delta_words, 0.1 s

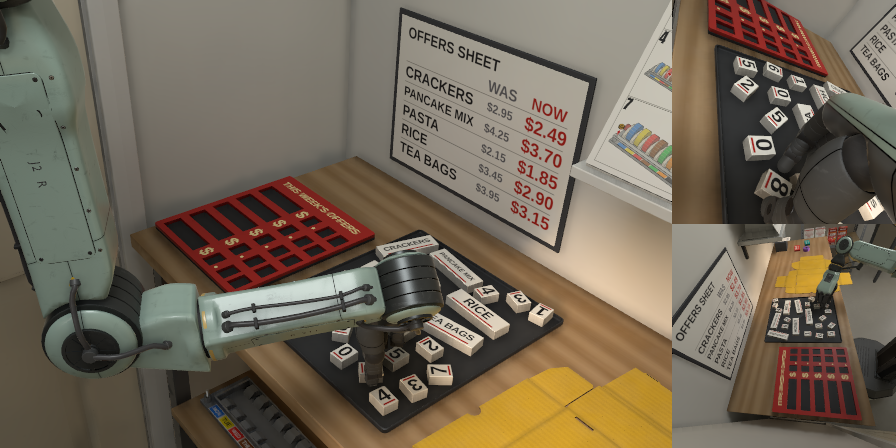R 67 743 810, -1 100 2, -4 -2 100, 17, tips 20 31 148, 21 81 150, 8 52 90, -14 49 80. Camera 775, 1 53 85, 100 -2 0

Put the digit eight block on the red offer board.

R down 6 near 1 tipaway 0 close 6t499504500i500495500m500500500r500500500
